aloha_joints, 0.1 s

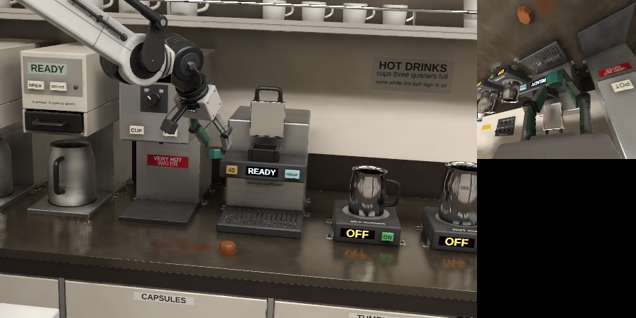R joints 41 6 121 16 55 -26, 555 -383 229, 58 -22 -78, 35 94 0, 41. Torso joints 336. Camera -783 -605 534, 96 12 -24, 14 -99 4
[0.714, 0.109, 2.109, 0.272, 0.952, -0.448, 0.33, 0.336]

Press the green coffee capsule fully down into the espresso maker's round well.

[0.744, 0.220, 2.019, 0.294, 0.951, -0.485, 0.29, 0.336]
